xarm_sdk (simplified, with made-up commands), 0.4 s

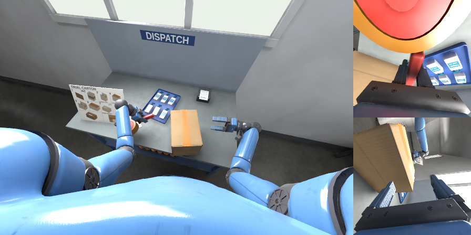R 483 -182 237, 10 99 -14, 2 14 99, 94. L 540 297 107, 13 -44 -89, 92 40 -6, 26. Base. Camera 100 8 877, 53 6 -85, 11 -99 0
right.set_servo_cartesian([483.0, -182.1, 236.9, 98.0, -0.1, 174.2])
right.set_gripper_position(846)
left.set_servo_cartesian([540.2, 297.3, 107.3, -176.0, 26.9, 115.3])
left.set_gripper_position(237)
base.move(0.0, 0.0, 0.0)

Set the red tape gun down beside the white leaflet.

right.set_servo_cartesian([482.7, -182.4, 236.9, 98.0, 0.0, 174.2])
left.set_servo_cartesian([516.9, 336.6, 38.2, -179.7, 15.4, 112.2])
left.set_gripper_position(0)
base.move(0.0, 0.1, 0.0)
